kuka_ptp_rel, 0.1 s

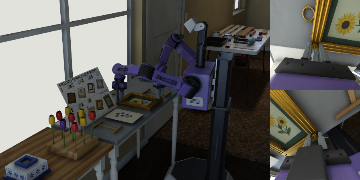R joints 131 13 68 120 102 75 -74, 315 20 45, 0 0 -100, -59 -81 0, 24. L joints 119 29 57 83 91 91 -84, 567 159 45, 0 0 -100, -98 18 0, 24. Torso joints 570. Base. Camera -248 2170 881, 31 -89 -34, -94 -33 0

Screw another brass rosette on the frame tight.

R: PTP_REL {A1 0.63, A2 -0.25, A3 -0.42, A4 0.00, A5 0.82, A6 -0.59, A7 11.48}
R: GRIP(12.2)
L: PTP_REL {A1 0.00, A2 0.08, A3 0.08, A4 0.15, A5 -0.09, A6 0.01, A7 -11.56}
L: GRIP(12.3)
